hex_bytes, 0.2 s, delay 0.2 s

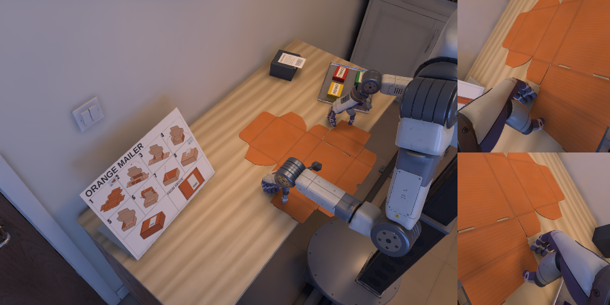R 474 1082 1013, 24 97 -4, -96 24 17, 47, tips 15 16 124, 21 77 125, 4 78 125, -12 78 122, -27 81 109. L 181 1081 662, 8 97 -24, 33 -25 -91, 47, tips 15 -16 124, 21 -78 125, 4 -78 125, -12 -78 122, -27 -80 109. Base. Camera 1103, 0 78 62, 100 0 0

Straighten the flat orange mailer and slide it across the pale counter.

8027F28048008008008208008008008008008008008008008008008008008008008008008008018117E1829800800800800800800800800800800800800800800800800800800
